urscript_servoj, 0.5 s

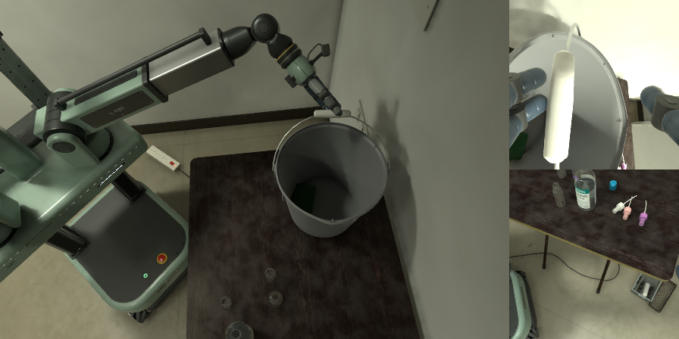R joints 27 107 207 52 -106 7, 649 -263 335, 26 72 -64, 95 -32 3, 126, tips 0 -75 146, 12 74 147, -12 74 147. L joints 51 108 177 48 -70 95, 621 604 369, 87 -4 -49, 40 -52 75, 72, tips 0 45 145, 12 -44 147, -12 -45 147. Torso joints 547. Camera 862 130 1066, -36 30 -89, 75 66 -8
servoj([0.4659, 1.8711, 0.207, 0.9126, -1.8500, 0.1285]) # right
rq_move(0) # right
set_thumb([0.000, -0.075, 0.146]) # right
set_index([0.012, 0.074, 0.147]) # right
set_middle([-0.012, 0.074, 0.147]) # right
servoj([0.8914, 1.8791, 0.177, 0.8465, -1.2140, 1.6567]) # left
rq_move(109) # left
set_thumb([0.000, 0.045, 0.145]) # left
set_index([0.012, -0.044, 0.147]) # left
set_middle([-0.012, -0.045, 0.147]) # left
set_torso([0.547])

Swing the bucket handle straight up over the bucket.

servoj([0.6853, 2.0116, 0.191, 0.4633, -1.2312, 1.7881]) # left
rq_move(110) # left
set_thumb([0.000, 0.045, 0.146]) # left
set_middle([-0.012, -0.042, 0.147]) # left
